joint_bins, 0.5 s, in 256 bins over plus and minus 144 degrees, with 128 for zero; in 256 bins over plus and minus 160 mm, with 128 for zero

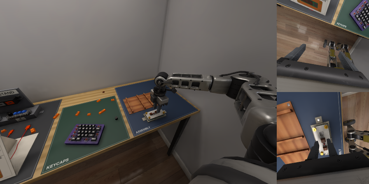R joints 74 68 -85 103 -98 82 131, 420 -338 877, 0 0 -100, -100 9 0, 27. L joints 0 115 17 129 -60 87 -138, 297 312 1080, 0 0 -100, 0 -100 0, 110. Torso joints 411. Base. Head -29 36. Camera 117 -42 1300, 71 -39 -58, -48 -88 0

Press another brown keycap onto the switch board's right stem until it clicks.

127 128 128 128 128 127 128 16 128 128 128 128 128 128 128 255 128 128 128 128 128 128
